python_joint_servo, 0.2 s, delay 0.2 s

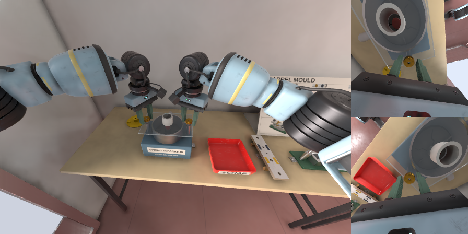R joints 126 10 -82 69 -89 100 89, 587 -37 160, 0 0 -100, 50 87 0, 36. L joints 136 25 -99 79 -77 90 -71, 591 140 161, 0 0 -100, -83 55 0, 36. Torso joints 335. Base. Head 2 39. Camera 223 4 467, 78 3 -63, 4 -100 0
right.servo_j([2.206, 0.179, -1.437, 1.211, -1.549, 1.740, 1.560])
right.gripper.move(0.036)
left.servo_j([2.381, 0.437, -1.725, 1.372, -1.338, 1.573, -1.241])
left.gripper.move(0.036)
torso.move(0.335)
base.move(0.000, 0.000, 0.000)
head.move(0.042, 0.676)

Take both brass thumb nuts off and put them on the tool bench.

right.servo_j([2.207, 0.176, -1.441, 1.206, -1.548, 1.739, 2.466])
left.servo_j([2.346, 0.436, -1.672, 1.365, -1.376, 1.609, -2.142])
